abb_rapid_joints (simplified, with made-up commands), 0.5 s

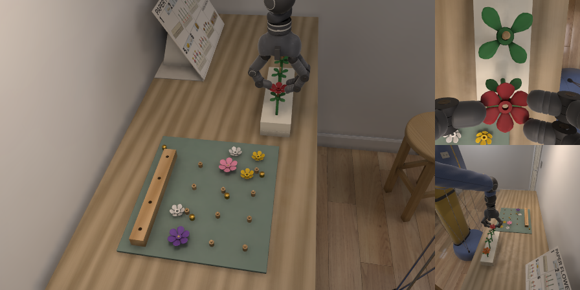R joints 94 47 -118 113 -67 -5 -35, 637 -284 155, -6 0 -100, -99 -16 6, 36, tips 0 -32 159, 15 27 160, -15 27 160. Torso joints 902. Base. Camera 427 575 817, 31 -63 -71, -92 -38 -6
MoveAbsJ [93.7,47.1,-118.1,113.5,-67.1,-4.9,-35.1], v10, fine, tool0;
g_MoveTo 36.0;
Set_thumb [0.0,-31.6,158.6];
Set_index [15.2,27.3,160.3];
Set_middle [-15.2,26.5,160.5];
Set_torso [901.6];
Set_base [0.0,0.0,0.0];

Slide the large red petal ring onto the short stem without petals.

MoveAbsJ [92.7,46.9,-118.2,112.8,-66.4,-5.7,-35.6], v30, fine, tool0;
g_MoveTo 21.1;
Set_thumb [0.0,-29.1,157.5];
Set_index [15.2,24.4,159.3];
Set_middle [-15.2,24.6,159.4];
